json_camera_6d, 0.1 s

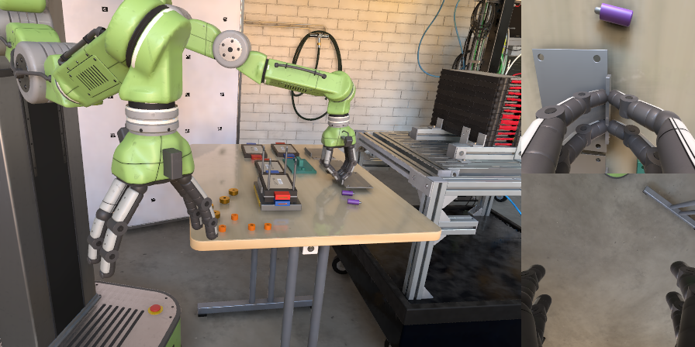R -135 89 509, -5 94 33, 74 -19 65, 126, tips 18 -74 147, 18 74 147, -18 74 147, -18 -74 147. L 229 3 1150, 6 94 34, -99 10 -10, 0, tips 18 6 146, 18 -7 146, -18 -7 146, -18 7 145. Base. Camera 1099, 5 -94 -33
{"right": {"position": [-0.135, 0.089, 0.509], "rotation": [-0.676, -0.278, 0.683, 0.735, -0.187, 0.652], "gripper": 0.126, "thumb": [0.018, -0.074, 0.147], "index": [0.018, 0.074, 0.147], "middle": [-0.018, 0.074, 0.147], "ring": [-0.018, -0.074, 0.147]}, "left": {"position": [0.229, 0.003, 1.150], "rotation": [0.126, 0.332, -0.935, -0.990, 0.099, -0.098], "gripper": 0.000, "thumb": [0.018, 0.006, 0.146], "index": [0.018, -0.007, 0.146], "middle": [-0.018, -0.007, 0.146], "ring": [-0.018, 0.007, 0.145]}, "base": [0.000, 0.000, 0.000]}

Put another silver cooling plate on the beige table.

{"right": {"position": [-0.136, 0.088, 0.509], "rotation": [-0.676, -0.279, 0.682, 0.735, -0.188, 0.651], "gripper": 0.126, "thumb": [0.018, -0.074, 0.147], "index": [0.018, 0.074, 0.147], "middle": [-0.018, 0.074, 0.147], "ring": [-0.018, -0.074, 0.147]}, "left": {"position": [0.229, 0.013, 1.152], "rotation": [0.125, 0.332, -0.935, -0.989, 0.115, -0.091], "gripper": 0.000, "thumb": [0.018, -0.018, 0.132], "index": [0.018, 0.029, 0.122], "middle": [-0.018, 0.024, 0.126], "ring": [-0.018, -0.022, 0.127]}, "base": [0.000, 0.000, 0.000]}
